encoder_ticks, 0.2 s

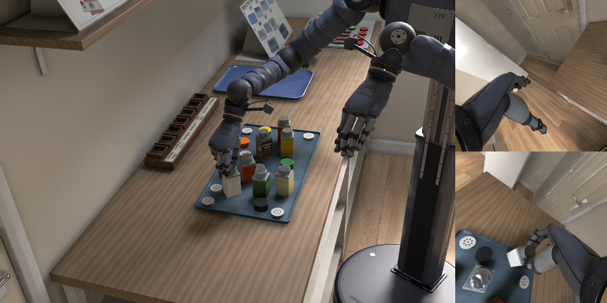R joints 20 41 -20 91 45 -60 -1, 574 -323 1007, 0 0 -100, 96 29 0, 28, tips 15 25 124, 24 68 125, 6 69 125, -10 40 59, -21 40 53. L joints 76 29 -63 107 48 -98 64, 565 84 1265, 0 0 -100, -100 0 0, 96, tips 15 12 123, 21 -106 124, 4 -106 125, -13 -107 122, -28 -104 102. Torso joints 907. Base. Camera 1422 618 1882, -56 -63 -54, -71 70 -7
2280,2514,1822,3083,2561,1361,2034,28,15,25,124,24,68,125,6,69,125,-10,40,59,-21,40,53,2914,2379,1329,3264,2593,927,2775,96,15,12,123,21,-106,124,4,-106,125,-13,-107,122,-28,-104,102,907,0,0,2048

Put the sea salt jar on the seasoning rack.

2283,2516,1822,3086,2564,1354,2035,14,17,42,120,23,61,123,6,62,122,-10,41,58,-21,40,52,2914,2379,1329,3265,2593,927,2775,96,15,12,123,21,-106,124,4,-106,125,-13,-107,122,-28,-104,102,907,0,0,2048
